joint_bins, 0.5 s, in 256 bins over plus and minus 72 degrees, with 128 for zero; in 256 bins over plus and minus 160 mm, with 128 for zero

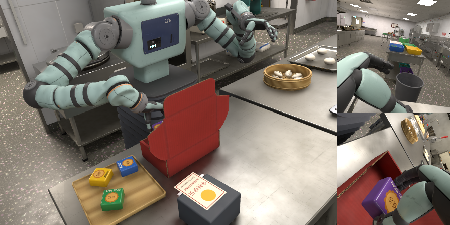R joints 13 68 -15 125 114 -73 -37, 362 -237 119, 20 7 -98, 0 100 7, 53, tips 12 4 105, 17 70 105, 4 70 105. L joints 36 33 -11 140 53 -94 118, 473 106 342, 43 -76 -49, -90 -37 -22, 81, tips 13 10 103, 18 -89 104, 3 -89 105. Torso joints 266. Base. Camera 988 -640 591, -71 50 -49, 62 78 -10

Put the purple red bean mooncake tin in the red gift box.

127 124 124 130 119 131 131 122 128 128 128 128 128 128 128 128 128 128 128 128 128 128 128 128 255 128 128 128 128 128 128 128 128 128 128 128 128 128
